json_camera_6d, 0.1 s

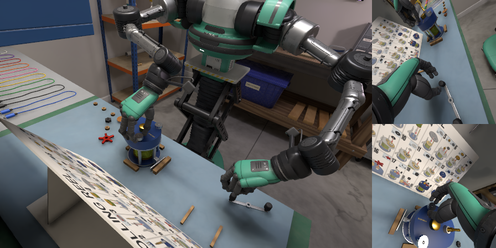R -137 32 546, -15 79 59, -68 35 -65, 23, tips 14 26 125, 24 64 125, 6 64 125, -10 41 58, -22 41 52. L 145 179 528, -15 78 61, 96 26 -10, 31, tips 15 -24 124, 24 -70 126, 6 -70 125, -10 -40 66, -22 -39 59. Base. Camera 525, 12 -79 -60
{"right": {"position": [-0.137, 0.032, 0.546], "rotation": [0.721, 0.495, -0.485, -0.676, 0.351, -0.648], "gripper": 0.023, "thumb": [0.014, 0.026, 0.125], "index": [0.024, 0.064, 0.125], "middle": [0.006, 0.064, 0.125], "ring": [-0.010, 0.041, 0.058], "little": [-0.022, 0.041, 0.052]}, "left": {"position": [0.145, 0.179, 0.528], "rotation": [0.235, -0.573, 0.785, 0.960, 0.263, -0.096], "gripper": 0.031, "thumb": [0.015, -0.024, 0.124], "index": [0.024, -0.070, 0.126], "middle": [0.006, -0.070, 0.125], "ring": [-0.010, -0.040, 0.066], "little": [-0.022, -0.039, 0.059]}, "base": [0.000, 0.000, 0.000]}

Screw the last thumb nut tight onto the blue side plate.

{"right": {"position": [-0.138, 0.032, 0.547], "rotation": [0.957, 0.259, -0.128, -0.254, 0.543, -0.800], "gripper": 0.024, "thumb": [0.013, 0.026, 0.124], "index": [0.024, 0.064, 0.125], "middle": [0.006, 0.064, 0.125], "ring": [-0.010, 0.041, 0.057], "little": [-0.022, 0.041, 0.052]}, "left": {"position": [0.145, 0.180, 0.528], "rotation": [0.235, -0.573, 0.785, 0.960, 0.263, -0.096], "gripper": 0.031, "thumb": [0.015, -0.023, 0.124], "index": [0.024, -0.070, 0.126], "middle": [0.006, -0.070, 0.125], "ring": [-0.010, -0.040, 0.066], "little": [-0.021, -0.039, 0.059]}, "base": [0.000, 0.000, 0.000]}
